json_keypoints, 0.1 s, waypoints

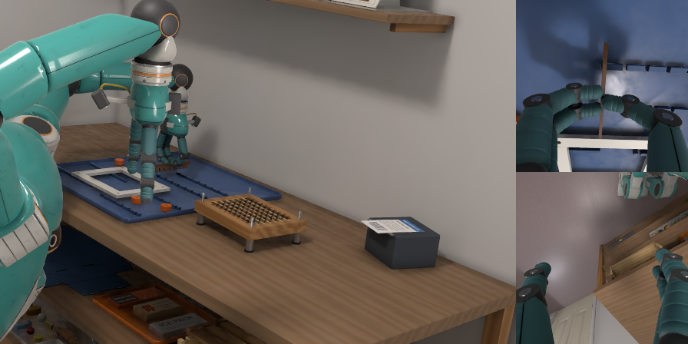R 292 -329 270, 0 0 -100, 0 100 0, 126, tips 0 -75 146, 12 74 147, -12 74 147. L 448 597 34, 0 0 -100, 51 -86 0, 0, tips 0 9 129, 12 -7 130, -12 -7 130. Base. Camera 177 -1576 637, 22 94 -26, 97 -20 11
{"right": {"points": [291.8, -328.6, 389.6, 291.9, -401.6, 269.6, 291.9, -255.5, 269.6], "thumb": [0.0, -74.9, 145.6], "index": [11.5, 73.6, 146.7], "middle": [-11.5, 73.6, 146.7]}, "left": {"points": [448.1, 596.9, 153.7, 452.9, 588.1, 33.7, 442.8, 605.3, 33.7], "thumb": [0.0, 8.6, 128.7], "index": [11.5, -7.0, 130.4], "middle": [-11.5, -7.0, 130.2]}, "base": [0.0, 0.0, 0.000]}

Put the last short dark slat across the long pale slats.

{"right": {"points": [291.8, -328.7, 389.6, 291.9, -401.8, 269.6, 291.9, -255.7, 269.6]}, "left": {"points": [452.1, 584.4, 177.7, 456.8, 575.5, 57.7, 446.7, 593.0, 57.7], "thumb": [0.0, -9.0, 115.5], "index": [11.5, 8.2, 120.1], "middle": [-11.5, 8.1, 120.9]}, "base": [0.4, 0.1, 0.000]}
